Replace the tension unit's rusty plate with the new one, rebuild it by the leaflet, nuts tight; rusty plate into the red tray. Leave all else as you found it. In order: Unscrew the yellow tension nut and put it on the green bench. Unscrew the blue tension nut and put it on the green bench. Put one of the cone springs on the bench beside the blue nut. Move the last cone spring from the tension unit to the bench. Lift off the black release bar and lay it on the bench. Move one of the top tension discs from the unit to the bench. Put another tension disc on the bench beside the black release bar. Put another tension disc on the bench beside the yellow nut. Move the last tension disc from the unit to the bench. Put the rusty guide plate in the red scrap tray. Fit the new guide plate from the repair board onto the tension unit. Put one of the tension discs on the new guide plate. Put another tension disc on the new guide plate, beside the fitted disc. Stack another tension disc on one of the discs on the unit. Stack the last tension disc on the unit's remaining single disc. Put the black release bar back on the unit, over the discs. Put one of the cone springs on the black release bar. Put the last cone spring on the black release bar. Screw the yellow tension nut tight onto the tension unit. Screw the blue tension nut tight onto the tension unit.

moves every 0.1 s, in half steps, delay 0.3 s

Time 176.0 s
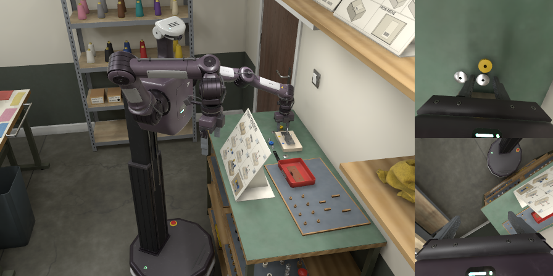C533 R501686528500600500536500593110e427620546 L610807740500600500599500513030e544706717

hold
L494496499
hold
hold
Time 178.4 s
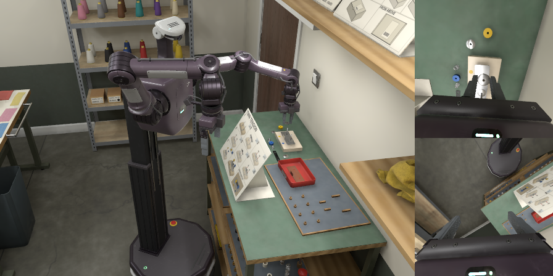C533 R501686527500600500536500593110e427620546 L611782720500600500599500513028e542689728

hold
hold
hold
hold
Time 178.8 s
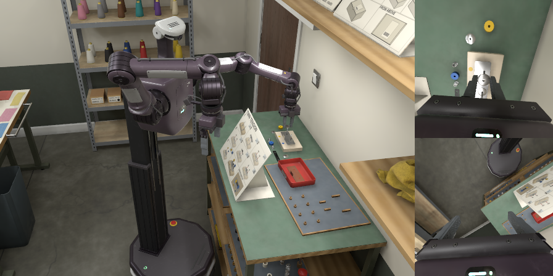C533 R501685528500600500536500593110e426620546 L612784718500600500599500513028e542690728

hold
L497498500
hold
L497498500
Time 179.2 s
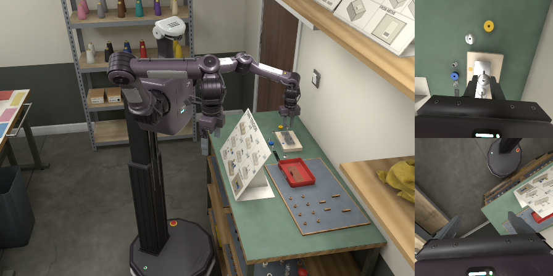C533 R501686528500600500536500593110e427620546 L612784718500600500599500513028e542690728

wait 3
L496500498
L496502498
L497506500
L497508500
L496508498
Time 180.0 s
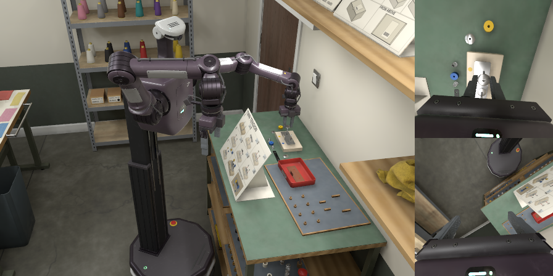C533 R501686528500600500536500593110e427620546 L612785718500600500599500513028e542690727

L496510498
L497498500
hold
hold
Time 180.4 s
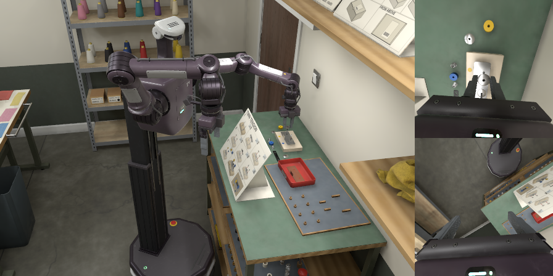C533 R500685528500600500536500593110e427620546 L612786718501600500599499513028e542691727

hold
hold
hold
hold
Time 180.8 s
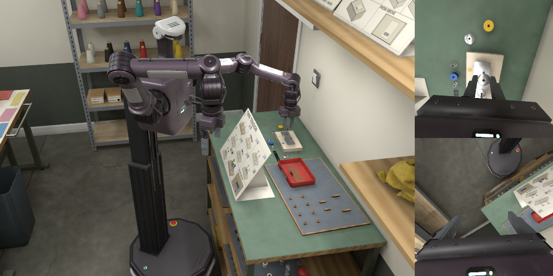C533 R501686528500600500536500593110e427620546 L612786718500600500599500513028e542691727

L499500498
hold
L497502500
L496502501
hold
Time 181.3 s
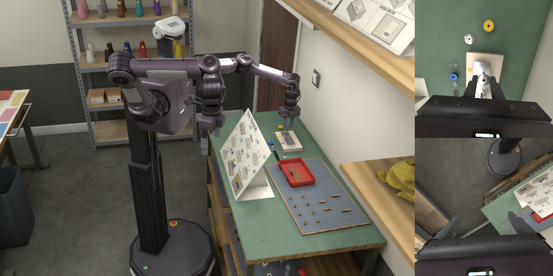C533 R501686528500600500536500593110e427620546 L612786718500600500599500513028e542691727

L493502501
L493502498
hold
L496500498
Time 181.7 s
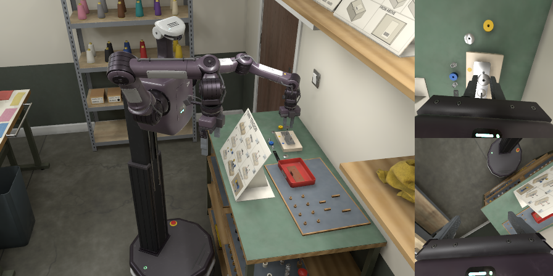C533 R501686528500600500536500593110e427620546 L612786718500600500599500513028e542691727

L497496497
L500496497
L502496499
L500498503
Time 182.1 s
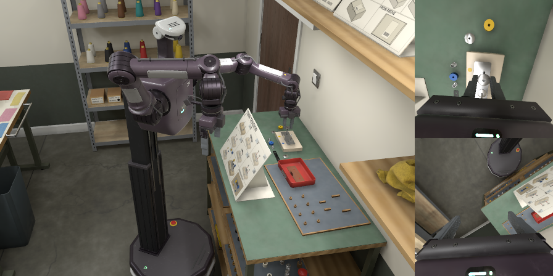C533 R501686528500600500536500593110e427620546 L612786718500600500599500513028e542691727

hold
L498498504
L497498505
L494498505
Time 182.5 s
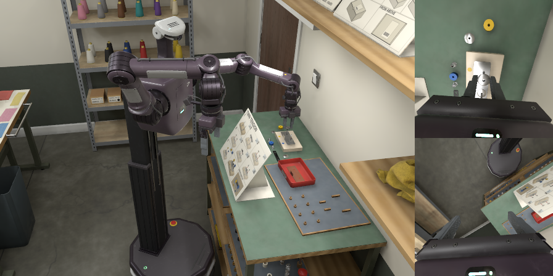C533 R501686528500600500536500593110e427620546 L612786718500600499599500513028e543691726

L493498504
L493498501
L493498498
L496498495
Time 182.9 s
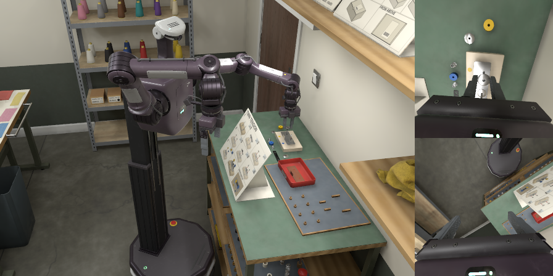C533 R501686527500600500536500593110e427620546 L612786718500600499599500513028e542691727

L499498496
L500498497
L500498500
L498500501
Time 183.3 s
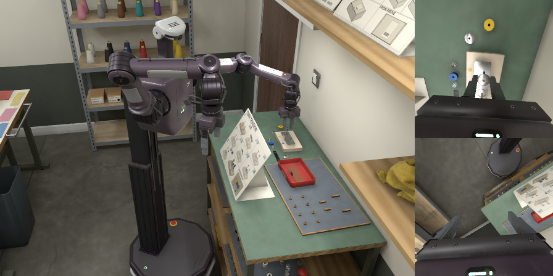C533 R501685528500600500536500593110e426620546 L612786718500600500599500513028e542691727

L497502503
L496506501
L496510501
L496510501
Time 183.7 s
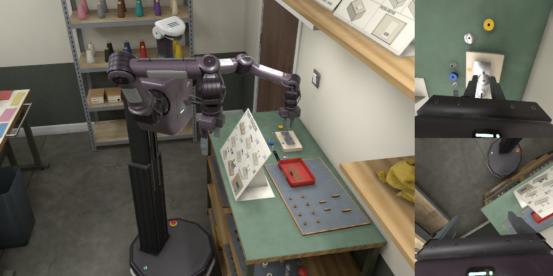C533 R501686528500600500536500593110e427620546 L612787718500600500599500513028e543692726

L496508501
L497508500
L497508500
L497510500
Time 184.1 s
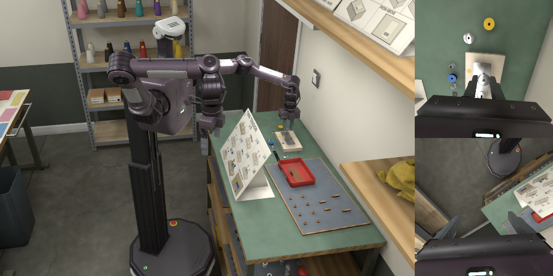C533 R501686528500600500536500593110e427620546 L612789718500600500599500513028e543693726

L497510500
L496508501
L496508501
L497508500
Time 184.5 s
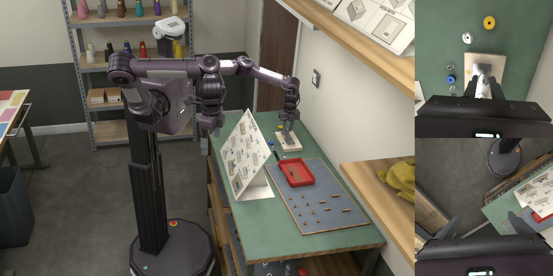C533 R501686528500600500536500593110e427620546 L612792718500600500599500513028e543694724

L497508500
L497508500
L496510501
L496510501
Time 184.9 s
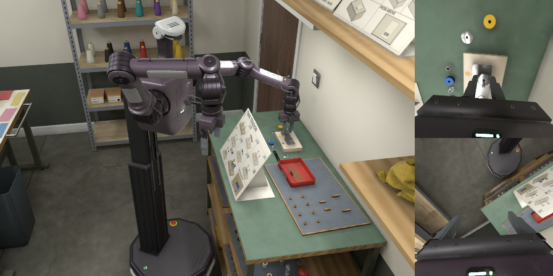C533 R501686528500600500536500593110e427620546 L612794718500600500599500513028e543695724

L497508500
L497504500
hold
hold
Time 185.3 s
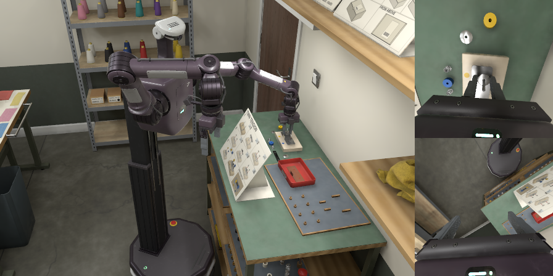C533 R501686528500600500536500593110e427620546 L612797718500600500599500513028e544697722

L496498501500502500510
hold
hold
hold
hold
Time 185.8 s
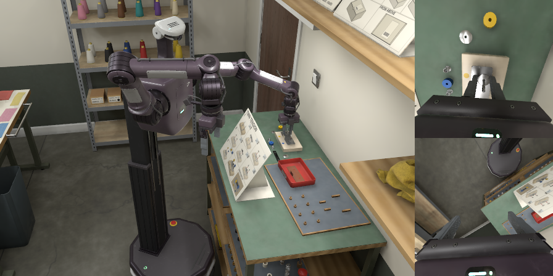C533 R501686528500600500536500593110e427620546 L612797718500600500599500512028e544697722

L497498500
hold
hold
L496476498
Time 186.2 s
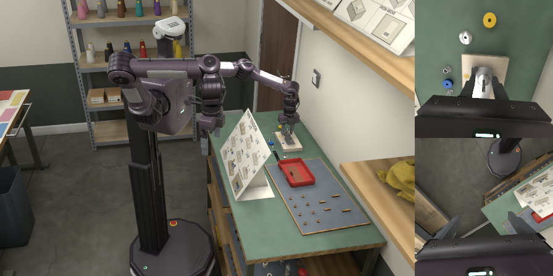C533 R501686528500600500536500593110e427620546 L612797718500600500599500512038e544697722

L496454498
L497440500
L495438494500500500503
L491448476
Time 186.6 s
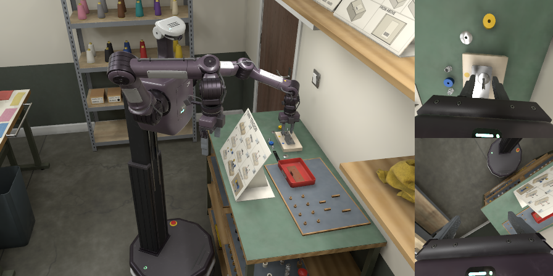C533 R501686528500600500536500593110e427620546 L612792718500600500599500512038e543694725

L486466452
L483482423
L479494406
L477498397e517496470
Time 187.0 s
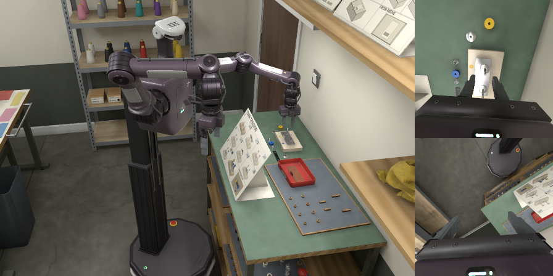C533 R501685528500600500536500593110e426620546 L611782715500600500599500512041e542690728

L477500397e522486461
L480510403
L482528412500498500500
L485552437
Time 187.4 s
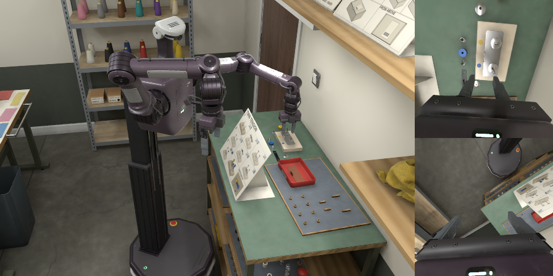C533 R501686528500600500536500593110e427620546 L607781691500600500599500512041e544688723

L490566466500500500500
L495552488
L497526497
L497508503
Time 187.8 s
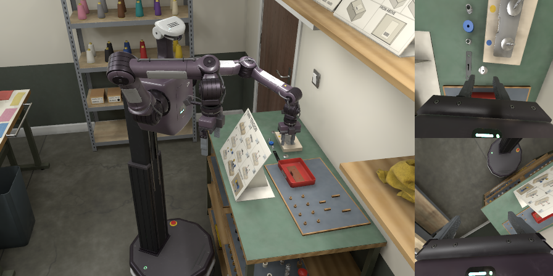C533 R501686527500600500536500593110e426620546 L604792677500600500599500513041e547693715

hold
L497498500
hold
L497502500
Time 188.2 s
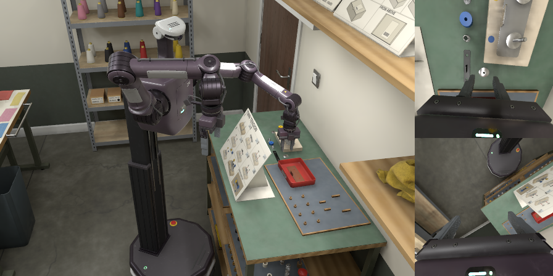C533 R501686528500600500536500593110e426620546 L604796677500600500599500512041e547695714

L498520501
L498538501
L497542503
L497538500
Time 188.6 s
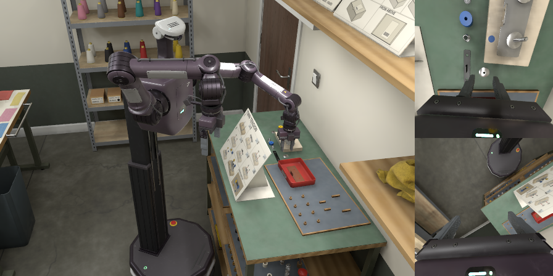C533 R501686527500600500536500593110e426620546 L604798676500600500599500512041e548696713

L497524500
L497512500
hold
hold
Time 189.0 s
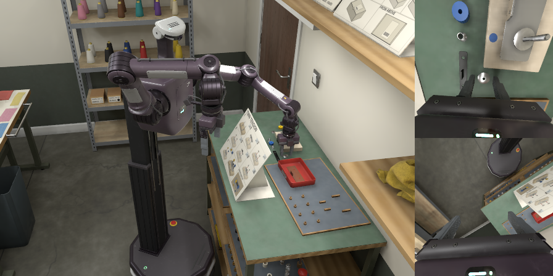C533 R501686528500600500536500593110e426620546 L604806676500600500599500512041e548700710

L497498503500500500476
hold
L497498500
hold
hold
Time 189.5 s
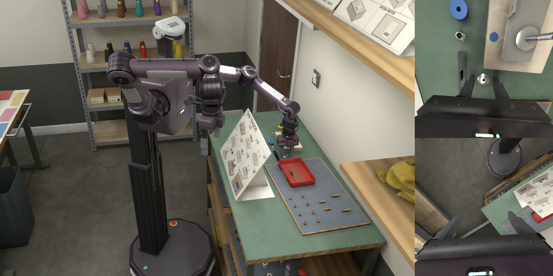C533 R501686528500600500536500593110e426620546 L604806676500600500599500512041e547701709

hold
hold
hold
L496476501
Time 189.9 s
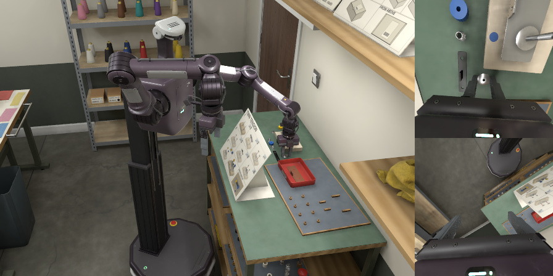C533 R501686527500600500536500593110e426620546 L604806676500600500599500512028e548701709

L497448503
L501420507
L501406514e501452523
L511410535e499452521
L521426558
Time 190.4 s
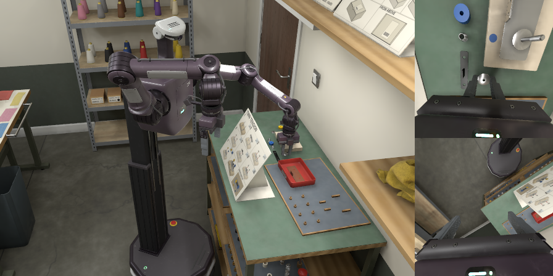C533 R501686527500600500536500593110e426620546 L604801676500600500599500512028e547698712

L531458578
L534486586
L527506571
L517516546
